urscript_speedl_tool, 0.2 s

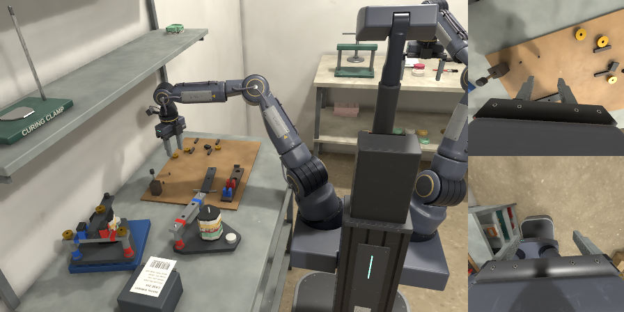R 632 488 1248, 0 100 0, 96 0 -27, 110. L -273 680 1166, 0 100 -1, 58 1 81, 48. Base. Camera 799, -4 53 85, 100 7 0

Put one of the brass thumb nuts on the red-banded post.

speedl(in_tool([0.000, 0.000, 0.000, 0.00, 0.00, 0.00]), a=5) # right
rq_move(0) # right
speedl(in_tool([0.183, 0.167, 0.066, -0.01, 0.01, -0.97]), a=5) # left
rq_move(143) # left
set_base([0.000, 0.000, 0.00])
